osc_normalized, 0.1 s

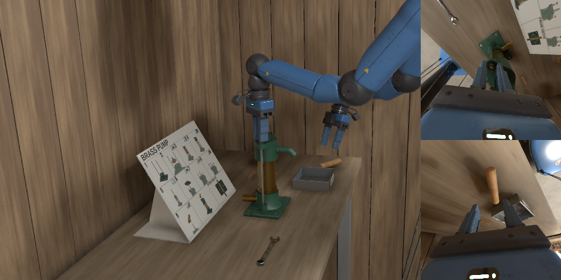R 459 -438 883, 21 31 -92, -82 57 0, 51. L 593 47 1044, 0 0 -100, 72 -69 0, 21. Base. Camera 126 1576 1497, 37 -89 -27, -93 -37 -6

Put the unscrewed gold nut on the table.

[0.000, 0.000, 0.000, 0.000, 0.000, 0.000, -0.10, -0.004, 0.000, -0.004, 0.000, 0.001, -0.068, 0.80, 0.000, 0.000, 0.000]
